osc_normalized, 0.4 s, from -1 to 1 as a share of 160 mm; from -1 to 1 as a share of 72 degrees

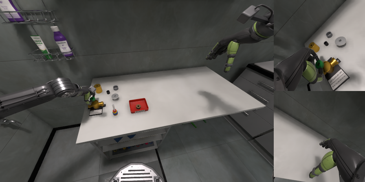R 474 -364 307, 0 0 -100, 100 0 0, 96, tips 15 -12 123, 21 106 124, 4 106 125, -13 107 122, -28 104 102. L 487 268 59, 0 0 -100, -100 2 0, 16, tips 17 -25 107, 17 -66 108, 6 -45 63, -10 -42 57, -22 -42 52. Camera 104 -2 494, 72 -1 -69, -2 -100 0

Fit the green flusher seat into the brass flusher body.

[0.002, -0.001, -0.001, 0.000, 0.000, 0.000, -1.00, 0.000, 0.000, 0.000, 0.000, 0.000, 0.000, 0.000, 0.000, 0.000, 0.000, 0.000, 0.000, 0.000, 0.000, 0.000, -0.010, -0.009, -0.004, 0.013, -0.003, 0.003, 0.76, 0.000, 0.000, 0.000, 0.000, 0.000, 0.000, 0.000, 0.000, 0.000, 0.000, 0.000, 0.000, 0.000, 0.000, 0.000]
